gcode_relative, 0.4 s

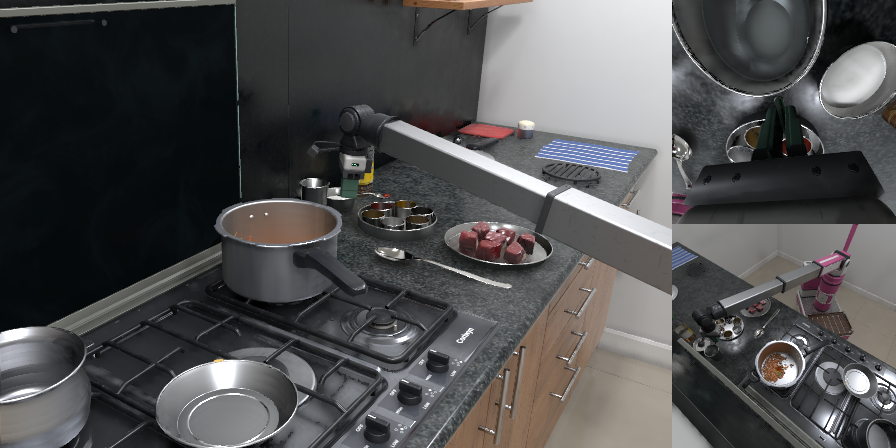R 717 -1078 77, 8 -1 -100, -9 -100 0, 8. Camera 1086 438 622, -20 -90 -38, -98 21 3

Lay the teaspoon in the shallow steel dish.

G91 G1 X2.7 Y12.9 Z3.3 A0.3 B4.5 C7.0 S0.4
